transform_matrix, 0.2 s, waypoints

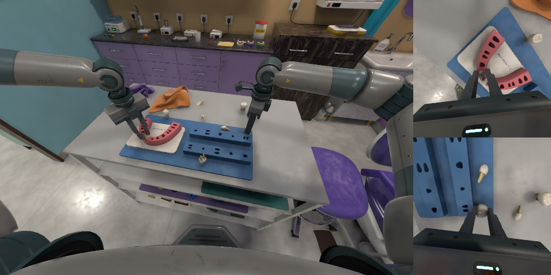R 578 -170 51, 0 1 -100, 94 -35 0, 32. L 508 292 69, 2 -1 -100, 74 -67 3, 25. Base. Camera 132 4 515, 63 3 -77, 5 -100 0
right matrix: 0.353 0.935 0.000 0.578 0.935 -0.353 0.009 -0.170 0.008 -0.003 -1.000 0.051; gripper: 0.032
left matrix: 0.670 0.742 0.025 0.508 0.742 -0.670 -0.013 0.292 0.007 0.027 -1.000 0.069; gripper: 0.025
base: 0.000 0.000 0.000

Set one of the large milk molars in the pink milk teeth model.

right matrix: 0.329 0.944 -0.001 0.578 0.944 -0.329 0.008 -0.164 0.007 -0.004 -1.000 0.067; gripper: 0.022
left matrix: 0.670 0.742 0.024 0.508 0.742 -0.670 -0.012 0.292 0.007 0.026 -1.000 0.084
